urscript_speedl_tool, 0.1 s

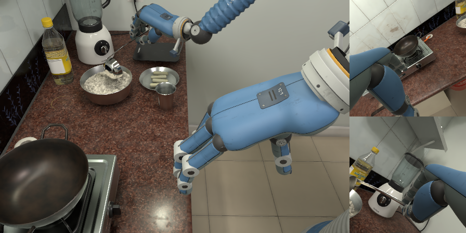R -153 585 1107, -54 72 45, -60 -70 40, 0, tips 26 60 197, 37 83 200, 7 84 199, -22 85 192. L 116 436 332, 0 100 0, 100 0 -1, 154, tips 27 17 196, 37 -167 198, 7 -168 200, -22 -169 194. Camera 749, 0 69 73, 100 -1 0

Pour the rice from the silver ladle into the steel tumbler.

speedl(in_tool([0.020, 0.045, -0.064, -0.10, -0.14, -0.14]), a=5) # right
rq_move(255) # right
set_thumb([0.000, 0.000, 0.000]) # right
set_index([0.000, 0.000, 0.000]) # right
set_middle([0.000, 0.000, 0.000]) # right
set_ring([0.000, 0.000, 0.000]) # right
speedl(in_tool([0.000, 0.000, 0.000, 0.00, 0.00, 0.00]), a=5) # left
rq_move(0) # left
set_thumb([0.000, 0.000, 0.000]) # left
set_index([0.000, 0.000, 0.000]) # left
set_middle([0.000, 0.000, 0.000]) # left
set_ring([0.000, 0.000, 0.000]) # left
